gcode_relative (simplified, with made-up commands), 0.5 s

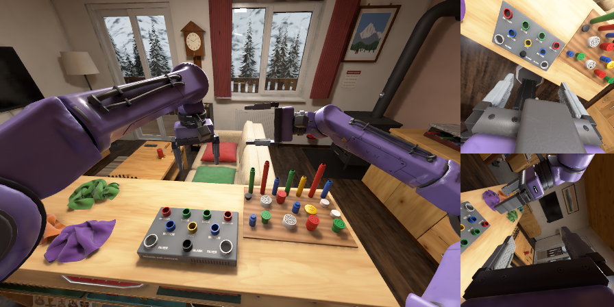R 550 -195 529, 45 88 -13, 27 0 96, 94. L 519 -29 443, 0 0 -100, 0 -100 0, 94. Base. Camera 137 -23 711, 81 -22 -54, -26 -97 0

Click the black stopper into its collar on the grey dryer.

T1 G91 G1 X90.1 Y-34.8 Z23.9 A25.1 B12.5 C-22.3 S94.0
